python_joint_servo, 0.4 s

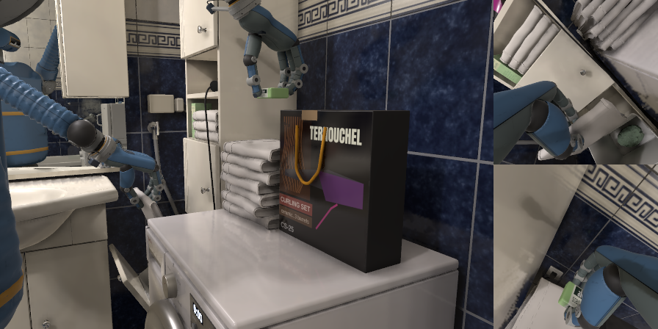R joints 146 -9 -13 88 -18 -32 56, 786 -404 1211, 0 0 -100, 70 -72 0, 53, tips 27 34 198, 37 113 200, 7 112 200, -22 112 193. L joints 92 22 54 86 26 28 -107, 812 45 841, 30 5 -95, -74 65 -20, 18, tips 27 -54 197, 37 -98 200, 7 -98 199, -22 -96 193. Torso joints 325. Camera -277 -683 1161, 94 31 -15, 31 -95 0
right.servo_j([2.540, -0.153, -0.235, 1.537, -0.318, -0.564, 0.980])
right.gripper.move(0.053)
right.move_thumb(0.027, 0.034, 0.198)
right.move_index(0.037, 0.113, 0.200)
right.move_middle(0.007, 0.112, 0.200)
right.move_ring(-0.022, 0.112, 0.193)
left.servo_j([1.612, 0.386, 0.943, 1.505, 0.451, 0.485, -1.859])
left.gripper.move(0.018)
left.move_thumb(0.027, -0.054, 0.197)
left.move_index(0.037, -0.098, 0.200)
left.move_middle(0.007, -0.098, 0.199)
left.move_ring(-0.022, -0.096, 0.193)
torso.move(0.325)

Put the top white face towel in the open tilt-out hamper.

right.servo_j([2.469, -0.177, -0.259, 1.582, -0.317, -0.459, 1.025])
right.gripper.move(0.039)
right.move_thumb(0.027, 0.046, 0.196)
right.move_index(0.037, 0.106, 0.198)
right.move_middle(0.007, 0.107, 0.199)
right.move_ring(-0.022, 0.113, 0.193)
left.servo_j([1.418, 0.333, 1.002, 1.325, 0.302, 0.443, -1.825])
left.gripper.move(0.003)
left.move_thumb(0.026, -0.072, 0.191)
left.move_index(0.036, -0.083, 0.195)
left.move_middle(0.007, -0.090, 0.196)
left.move_ring(-0.022, -0.093, 0.192)
torso.move(0.328)
